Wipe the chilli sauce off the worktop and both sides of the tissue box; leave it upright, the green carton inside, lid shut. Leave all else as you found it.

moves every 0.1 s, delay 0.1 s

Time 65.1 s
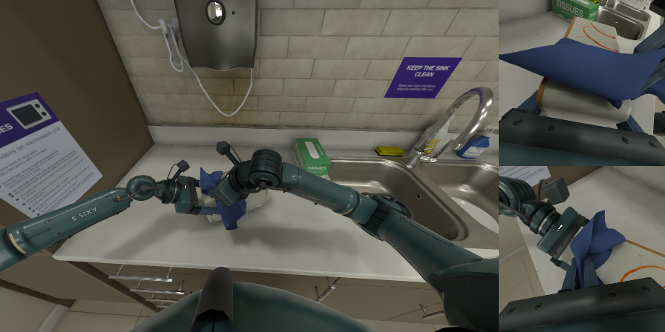C540 R476592332436570533546500589009e578584303 L473612339576558531538500408099e383571265 E491540

R524509541
R524509542
R524509542
R524509542
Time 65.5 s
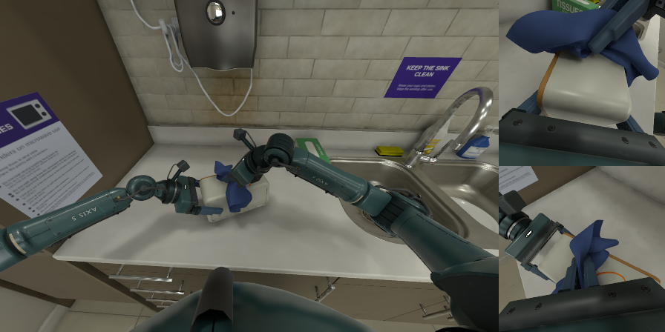C540 R486591351436569533545500589009e584580303 L472612339576557531538500408099e383571265 E491540

R523509539
R510508512
R493508477
R481508455
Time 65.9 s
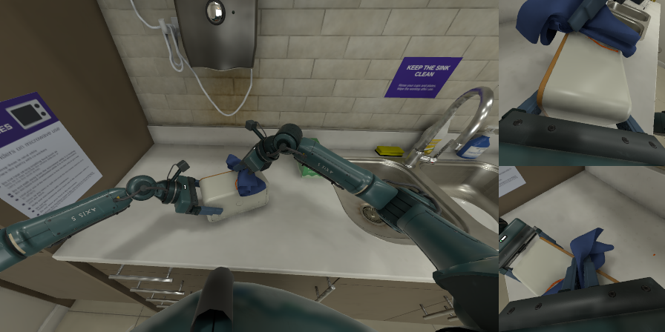C540 R487591351437569534546499589009e586579303 L472611339576557531538500408099e383571265 E491540

R478508449
R477508449
R478508451
R492508477
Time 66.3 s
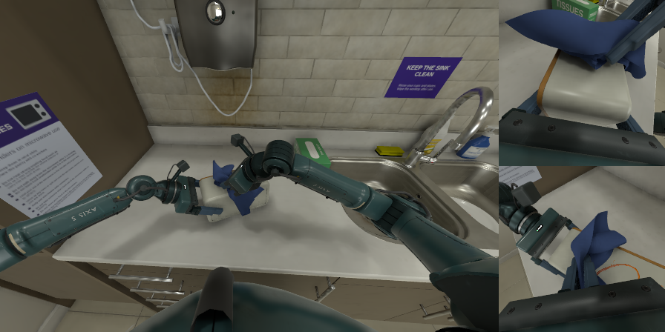C540 R479592333437569534546499589009e581583302 L472612339576557531538500408099e383571265 E491540

R509508511
R520509534
R524509540
R524509540
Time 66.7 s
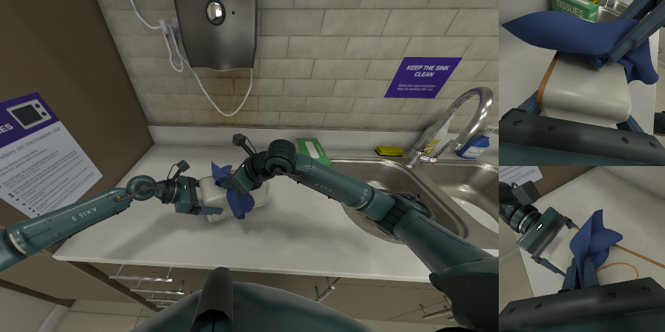C540 R485592342436569533545500589009e586581302 L472612339576557531538500408099e383571265 E491540

R524509541
R524509541
R523509538
R510508512
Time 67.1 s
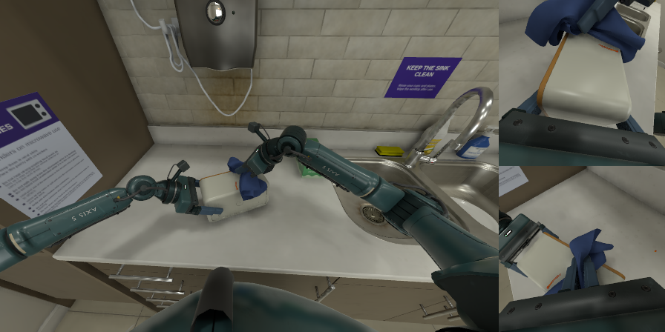C540 R495591359436569533546500589009e589578302 L472611339576557531538500408099e383571265 E491540

R493508479
R482508456
R478508450
R478508450
